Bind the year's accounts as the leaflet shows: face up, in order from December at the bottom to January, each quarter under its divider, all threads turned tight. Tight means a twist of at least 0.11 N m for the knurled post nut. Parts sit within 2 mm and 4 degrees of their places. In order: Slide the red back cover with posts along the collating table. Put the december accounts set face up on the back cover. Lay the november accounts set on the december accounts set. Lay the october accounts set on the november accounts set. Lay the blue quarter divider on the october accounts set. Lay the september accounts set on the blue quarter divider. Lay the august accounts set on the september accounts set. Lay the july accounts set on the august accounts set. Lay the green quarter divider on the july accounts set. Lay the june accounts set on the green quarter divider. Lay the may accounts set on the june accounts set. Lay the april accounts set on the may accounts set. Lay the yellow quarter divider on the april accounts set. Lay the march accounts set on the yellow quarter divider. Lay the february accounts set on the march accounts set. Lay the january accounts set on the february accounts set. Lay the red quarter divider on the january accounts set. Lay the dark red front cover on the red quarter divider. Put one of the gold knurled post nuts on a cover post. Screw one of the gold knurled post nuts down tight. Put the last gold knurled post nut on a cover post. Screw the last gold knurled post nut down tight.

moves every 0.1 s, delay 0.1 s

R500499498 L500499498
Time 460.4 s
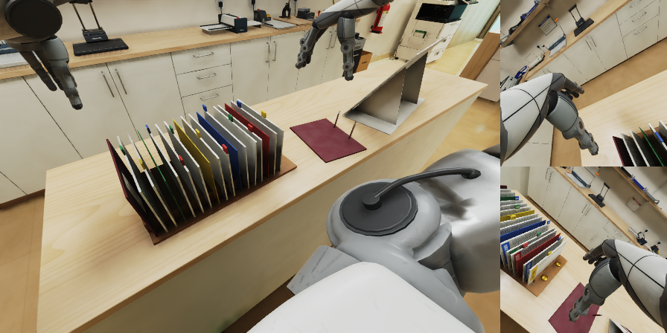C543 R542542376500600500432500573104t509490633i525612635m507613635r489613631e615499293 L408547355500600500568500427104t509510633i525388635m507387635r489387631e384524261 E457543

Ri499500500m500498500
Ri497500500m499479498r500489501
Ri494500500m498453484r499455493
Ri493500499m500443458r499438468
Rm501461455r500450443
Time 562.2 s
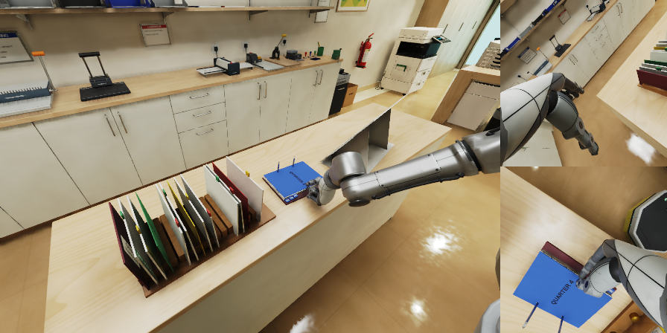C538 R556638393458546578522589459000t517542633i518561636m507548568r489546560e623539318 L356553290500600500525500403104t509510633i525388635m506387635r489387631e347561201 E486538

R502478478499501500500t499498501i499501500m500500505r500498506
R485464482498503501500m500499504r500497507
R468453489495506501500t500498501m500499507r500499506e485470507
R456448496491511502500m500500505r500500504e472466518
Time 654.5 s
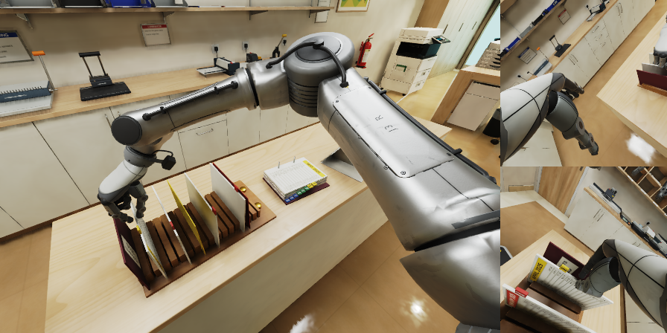C538 R428606333500600500419500441000t517539634i517562635m507547580r489544571e529525341 L357553290500600500525500403104t509510633i525388635m506387635r489387631e347561201 E486538

R505508501
R505504501
R503502501
R502500500
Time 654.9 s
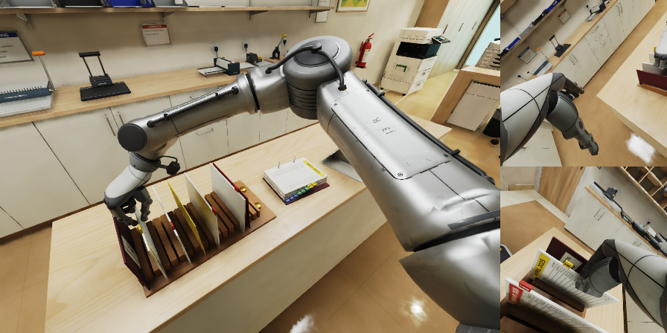C538 R430609334500600500419500441000t517539634i517562635m507547580r489544571e529526341 L357553290500600500525500403104t509510633i525388635m506387635r489387631e347560201 E486538

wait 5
R502499499
hold
hold
Rt500501500i500499500
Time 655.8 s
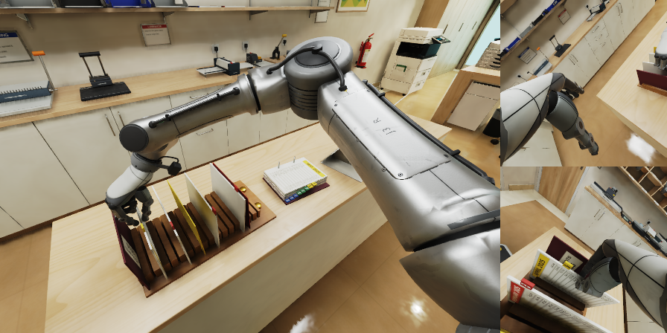C538 R430609334500600500419500441000t517539634i517561636m507547580r489544571e529526341 L357553290500600500525500403104t509510633i525388635m506387635r489387631e347560201 E486538

Rt501504500i501496500
Rt501505500i501495500
Rt501505500i501495500
Rt500505498i500495498
Rt502521491i504478490m500500497r500500498
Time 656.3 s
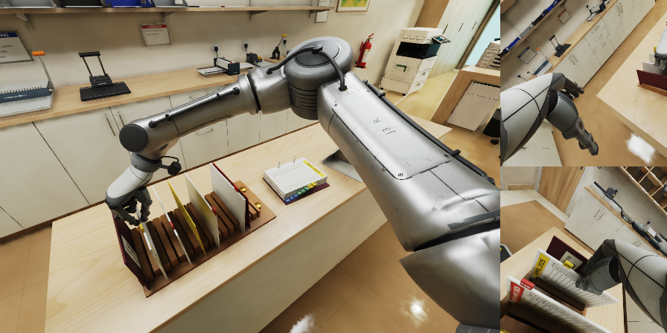C538 R430609334500600500419500441000t517542635i518559636m507547580r489544571e529526341 L357553290500600500525500403104t509510633i525388635m506387635r489387631e347560201 E486538

Rt504536481i507465479r500500497
Rt506541476i509461474m500500496r500500497
R502498499t505540476m500500497r500500497
R502493499t505540476i509461474m500500497r500500497
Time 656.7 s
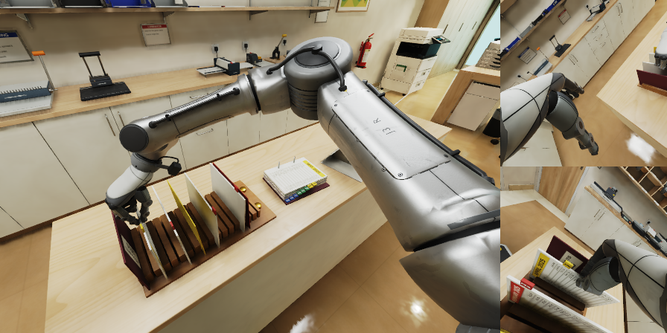C538 R430609334500600500419500441000t517544634i518557635m507547576r489544568e529526341 L357553290500600500525500403104t509510633i525388635m506387635r489387631e348560201 E486538

R502485499t505540477m500500497r500500497
R501471499t505539477m500500497r500501497
R501457499t505539477m500500497r500501497e502481495
R501443499t505539477i509460474m500500497r500501497e503474492
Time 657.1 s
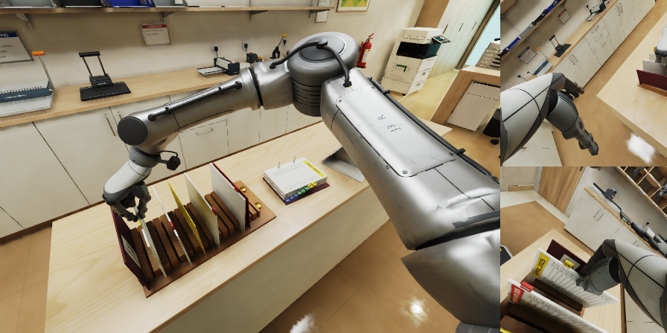C538 R430601334500600500419500441000t518544634i518557635m507547572r489544564e531521340 L357553290500600500525500403104t509510633i525388635m506387635r489387631e348560200 E486538

R502434499t505539477m500500497r500501497e504471490
R501428499t505539477m500501497e503472489
R502427500t505539477r500501499e500473488
R510431503503497499500t505539477r500501499e503473488
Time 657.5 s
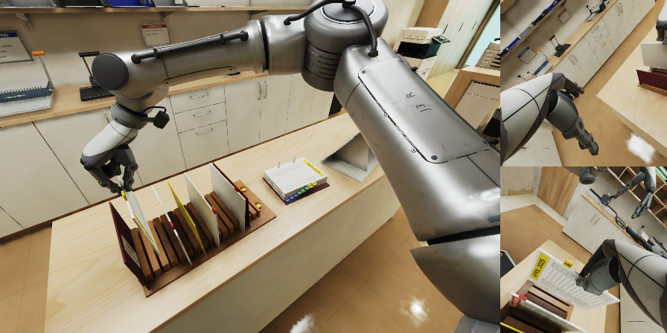C538 R430574334500600500419500441000t518544633i518557635m507548569r489545561e534508336 L357553290500600500525500403104t509510633i525388635m506387635r489387631e347560201 E486538

R521436507506495498500t505539477e510474488
R538457515510493497500t505539477e522480493
R553481523514490496500t505539477i509459473e534487498
R562500527517487496500t505539477e541492500
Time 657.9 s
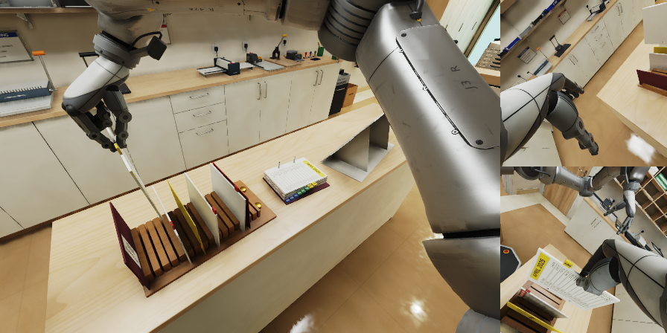C538 R441552339502599511424509436000t518544633i518557635m507549568r489546560e545499333 L357553290500600500525500403104t509510633i525388635m506387635r489387631e348560201 E486538

R563509527519486495500t505539477e543495499
R562513526520485494500t505539477e543497498
R561513525521485494500t505539477e544498496
R562514526521485494500t505539477e547500494
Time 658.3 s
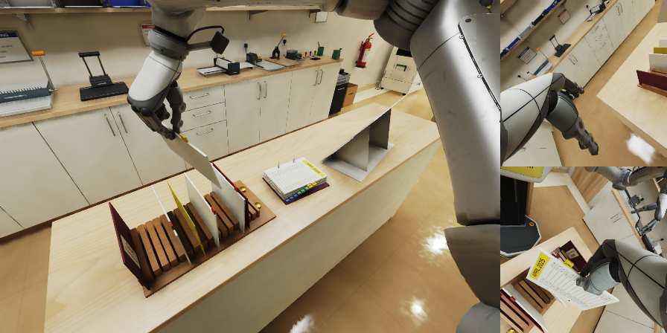C538 R468557353502591542441535427000t518544633i518557635m507549568r489546560e564497331 L357553290500600500525500403104t509510633i525388635m506387635r489387631e347561200 E486538

R563514526521485494500t505539477e548503492
R563515526521485494500t505539478e550507491
R563515526521485494500t505539478e552510489
R564515526521485495500t505539478e553513486
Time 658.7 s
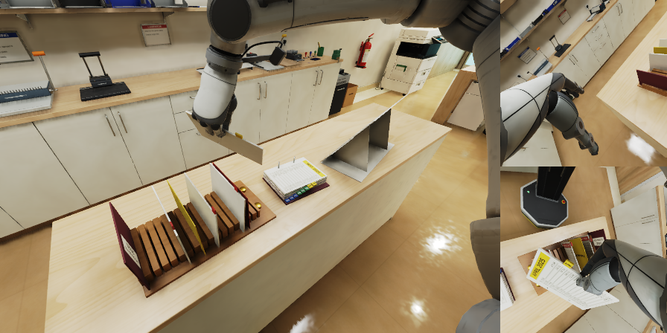C538 R490561364497577564458557429000t518544633i518557635m507549568r489546560e586499327 L357553290500600500525500403104t509510633i525388635m506387635r489387631e347561201 E486538

R563516526521485495500t504539478e554517483
R563516526521485494500t504539478e554521480
R563517527521485494500t504539478e553525477
R563521526521485495500t504539478e552529474
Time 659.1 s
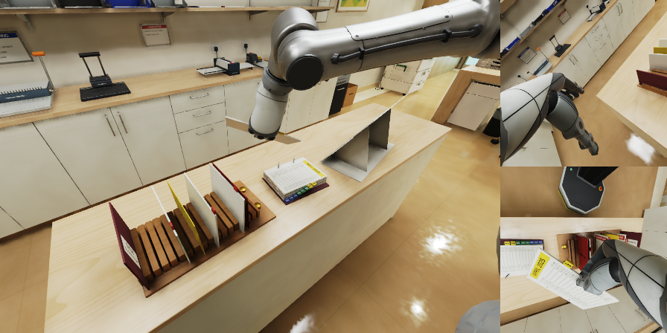C538 R518567378484553583479581445000t518544633i518557635m507549568r489546560e608507319 L356553290500600500525500403104t509510633i525388635m506387635r489387631e347561201 E486538

R562526525522485495500t504539478e551532471
R559533523522485495500t504539478e546534470
R555541521522485495500t504539478
R549550517521486496500t504539478
